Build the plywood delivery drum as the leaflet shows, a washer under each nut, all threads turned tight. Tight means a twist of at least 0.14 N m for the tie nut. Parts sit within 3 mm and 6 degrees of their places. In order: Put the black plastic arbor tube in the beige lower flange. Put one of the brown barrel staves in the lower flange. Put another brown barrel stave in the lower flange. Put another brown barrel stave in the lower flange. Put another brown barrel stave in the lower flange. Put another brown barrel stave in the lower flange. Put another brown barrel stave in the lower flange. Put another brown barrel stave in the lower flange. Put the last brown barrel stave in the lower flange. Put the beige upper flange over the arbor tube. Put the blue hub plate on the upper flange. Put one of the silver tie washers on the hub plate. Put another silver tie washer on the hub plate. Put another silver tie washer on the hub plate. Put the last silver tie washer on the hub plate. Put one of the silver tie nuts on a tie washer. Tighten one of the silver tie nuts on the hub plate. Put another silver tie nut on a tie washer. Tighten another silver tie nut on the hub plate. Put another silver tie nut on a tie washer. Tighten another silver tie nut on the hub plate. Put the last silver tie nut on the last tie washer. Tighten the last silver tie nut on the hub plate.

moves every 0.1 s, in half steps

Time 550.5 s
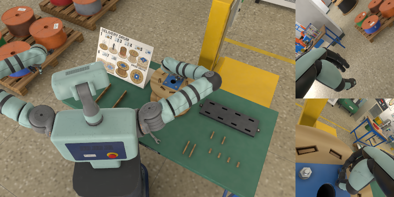C555 R545773474500600501597500523003t515527590i516549591m505536559e566701414 L346734458500600501593500463027t513480604i518441605m503441605e318687393

R496498500498610499500t502519489i503483489
R497498501498610499500t502517490i503484490m500500497
R497498501500608500500t502514492i503486492
R497498501501608498500t502512493i502488493m500500498
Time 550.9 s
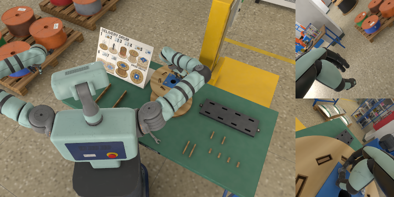C555 R545773474500600500583500444002t514528590i515549592m506536555e557705426 L345734458500600501593500463027t513480604i518441605m503441605e318687393

R499498502501610498500t502509495i502490495m500500498
R499500502500610500500t501507496i501492495m500501498
R499500502500608500500t501506497i500492496
R499498502500608500500m500501499
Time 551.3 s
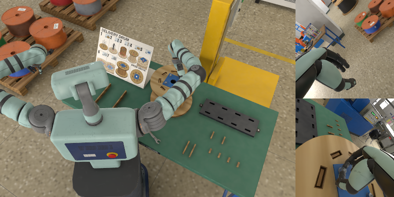C555 R544773474500600500525500403003t515528590i515550592m506537553e554711430 L345734458500600501593500463027t513480604i518441605m503441605e318687393

R499498502502608501500t500507497i502491495
R500500500502608501500t500507497i502490494
R500498500500608500500
R500498500500610500500e537562449
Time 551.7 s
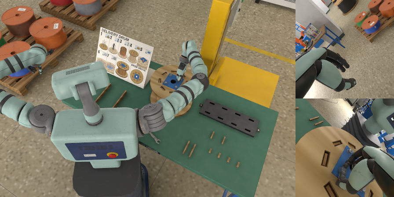C555 R544773475501600500438501422002t514529590i515549591m506538553e559721424 L346734458500600501593500463027t513480604i518441605m503441605e318687393

R500498500501610503500t501507497
R501498498501608503500t501508496
R501498498499608502500e533562423
R501496498501610503500i502491495
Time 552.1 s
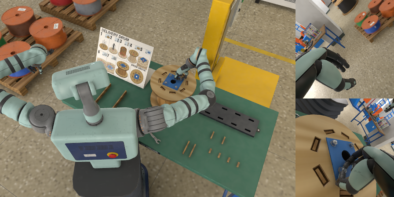C555 R544773475501600500400501493002t515528590i515548591m506538553e568734408 L346734458500600501593500463027t513480604i518441605m503441605e318687393

R501496498502610501500
R501496498502608501500t501509496e510558424
R501496498502608501500
R501496498501606503500t501508497i501492496
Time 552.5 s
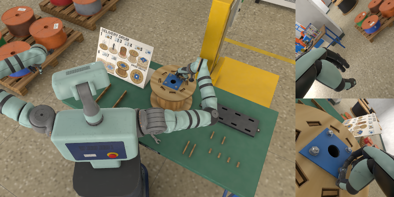C555 R545773475501600500428501570002t514528590i516548591m506538553e571746391 L346734458500600500593500463027t513480604i518441605m503441605e318687393

R499496497501574503500t500504498i500496498
R499496497502530501500t500499500i499500500
Ri500501500
Rt501498500i500502500
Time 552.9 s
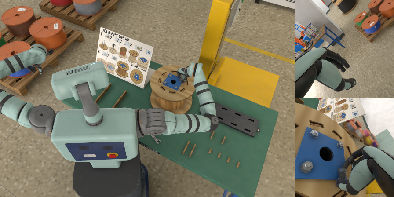C555 R545773475500600500455500589005t514526590i516549592m506538553e570749387 L346734458500600500593500463027t513480604i518441605m503441605e318687393

Rt500498500
Rt500496500i500504499
Rt500495500i499505500m500499504
Rt500498500i499505500m500498506
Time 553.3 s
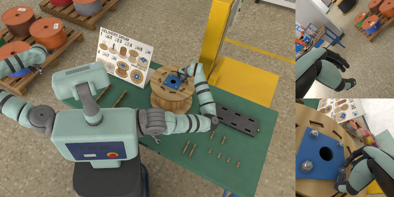C555 R545773475500600500455500589011t514522590i516554591m506537555e570749387 L346734458500600500593500463027t513480604i518441605m503441605e318687393

R499496497500498500500m500499507
R498496499500486500500m500500505
R498498499500470500500i499501500m500501504
R497500496500438500500e499484529
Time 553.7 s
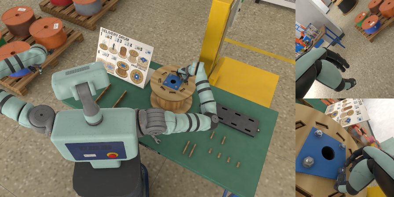C555 R545773475501600500439500579012t514522590i515556591m506536561e571748388 L346734458500600501593500463027t513480604i518441605m503441605e318687393

R496498498498406499500
R498496499500390500500
R498496499500386500500
R498496499500386500500
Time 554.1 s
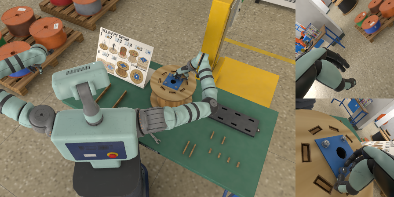C555 R544774475500600500402500519012t514522590i514557591m506537562e570738402 L346734458500600501593500463027t513480604i518441605m503441605e318687393

R497494496500386500500
R496494495500384500500
R497496496501384498500
R497496496501386498500
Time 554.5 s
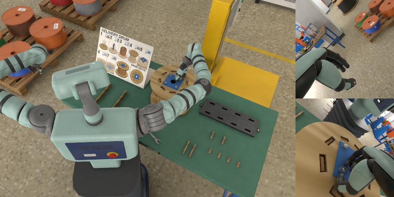C555 R544773475499600501430500428012t514522590i514557591m506537562e562724420 L346734458500600500593500463027t513480604i518441605m503441605e318687393

R498496495499386497500
R500496496500384496500
R500496496502382496500
R500496496499382497500
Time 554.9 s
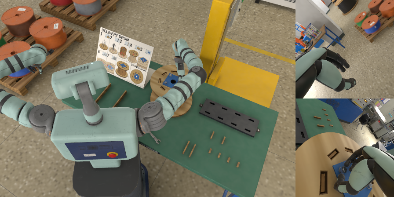C555 R544773475499600501511501401012t514522590i514557591m506537562e555712429 L346734458500600500593500463027t513480604i518441605m503441605e318687393

R501498494499384497500e496470503
R502498496501384498500
R502498496501384498500
R501496498501386498500
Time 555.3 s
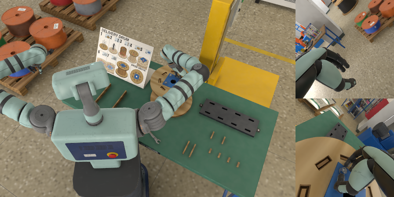C555 R545773474500600501584500446012t514522590i514557591m506537562e556705427 L346734458500600501593500463027t513480604i518441605m503441605e318688393

R501498498498388499500
R501498498498386499500
R501498498500386500500
R503498499502388501500
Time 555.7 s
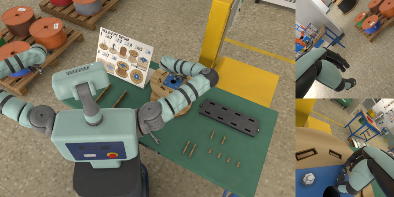C555 R545773475501600500598499521012t514522590i514557591m506537562e564700416 L346734458500600500593500463027t513480604i518441605m503441605e318688393

R503498499501388503500t500501500i500499500
R503496499499386502500t500503499i500497499
R503496499501390503500t500501500i500499500
R501496498501428503500t501504501i501496501
